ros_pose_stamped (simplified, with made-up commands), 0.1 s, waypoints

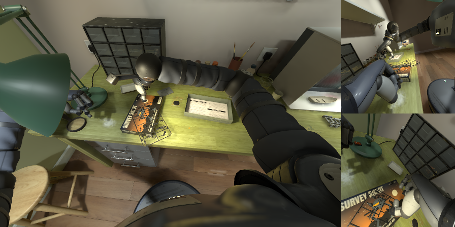R 531 6 112, 3 7 -100, 98 19 4, 21, tips 17 22 106, 17 72 108, 6 43 74, -10 40 66, -21 40 59. L 479 219 111, -41 -42 -81, -6 90 -43, 0, tips 21 -44 80, 17 -47 124, 6 -43 74, -10 -40 66, -22 -39 60. Camera 123 -20 469, 60 -17 -78, -27 -96 0
right_pose: {position: {x: 0.5310, y: 0.0062, z: 0.1121}, orientation: {x: -0.636, y: -0.770, z: -0.035, w: 0.012}}
right_gripper: {position: 0.0207}
right_thumb: {thumb_x: 0.0166, thumb_y: 0.0219, thumb_z: 0.1063}
right_index: {index_x: 0.0170, index_y: 0.0720, index_z: 0.1076}
right_middle: {middle_x: 0.0061, middle_y: 0.0434, middle_z: 0.0742}
right_ring: {ring_x: -0.0097, ring_y: 0.0404, ring_z: 0.0664}
right_little: {little_x: -0.0215, little_y: 0.0395, little_z: 0.0594}
left_pose: {position: {x: 0.4791, y: 0.2189, z: 0.1107}, orientation: {x: -0.019, y: -0.952, z: 0.224, w: 0.209}}
left_gripper: {position: 0.0000}
left_thumb: {thumb_x: 0.0208, thumb_y: -0.0444, thumb_z: 0.0801}
left_index: {index_x: 0.0175, index_y: -0.0467, index_z: 0.1242}
left_middle: {middle_x: 0.0064, middle_y: -0.0434, middle_z: 0.0742}
left_ring: {ring_x: -0.0097, ring_y: -0.0403, ring_z: 0.0661}
left_little: {little_x: -0.0225, little_y: -0.0392, little_z: 0.0601}

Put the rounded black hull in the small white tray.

right_pose: {position: {x: 0.5656, y: 0.0183, z: 0.1076}, orientation: {x: -0.741, y: -0.671, z: -0.014, w: 0.007}}
right_gripper: {position: 0.0205}
right_thumb: {thumb_x: 0.0172, thumb_y: 0.0216, thumb_z: 0.1064}
right_index: {index_x: 0.0170, index_y: 0.0721, index_z: 0.1076}
right_middle: {middle_x: 0.0061, middle_y: 0.0433, middle_z: 0.0747}
right_ring: {ring_x: -0.0098, ring_y: 0.0405, ring_z: 0.0665}
right_little: {little_x: -0.0210, little_y: 0.0398, little_z: 0.0596}
left_pose: {position: {x: 0.4791, y: 0.2189, z: 0.1104}, orientation: {x: -0.013, y: -0.952, z: 0.220, w: 0.213}}
left_thumb: {thumb_x: 0.0208, thumb_y: -0.0445, thumb_z: 0.0801}
left_index: {index_x: 0.0172, index_y: -0.0466, index_z: 0.1243}
left_middle: {middle_x: 0.0060, middle_y: -0.0435, middle_z: 0.0738}
left_ring: {ring_x: -0.0099, ring_y: -0.0396, ring_z: 0.0666}
left_little: {little_x: -0.0225, little_y: -0.0393, little_z: 0.0601}
